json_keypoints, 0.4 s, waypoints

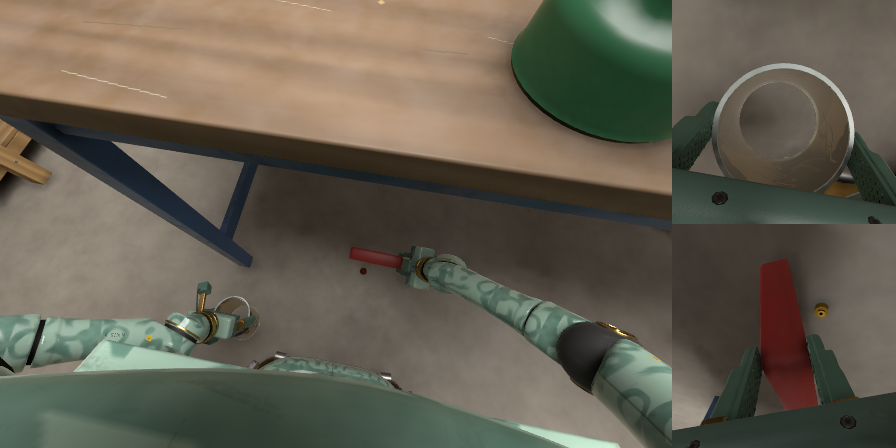R 512 -163 203, 28 32 -91, -96 3 -28, 39. L 271 298 241, 21 -7 -98, -1 -100 7, 103. Base. Head 10 69. Camera 298 10 1007, 36 6 -93, 17 -99 0
{"right": {"points": [478.7, -201.8, 311.7, 540.3, -164.2, 211.3, 483.3, -162.7, 194.6]}, "left": {"points": [246.5, 306.8, 358.6, 271.1, 236.9, 245.8, 271.8, 360.0, 237.2]}, "base": [0.0, 0.0, 0.000], "head": [0.173, 1.200]}

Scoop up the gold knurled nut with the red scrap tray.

{"right": {"points": [476.2, -203.6, 307.0, 531.6, -165.5, 205.0, 487.2, -164.3, 191.9]}, "left": {"points": [245.3, 307.2, 359.3, 271.2, 241.6, 246.8, 270.5, 354.8, 237.9]}, "base": [0.0, -0.4, -0.001], "head": [0.172, 1.197]}
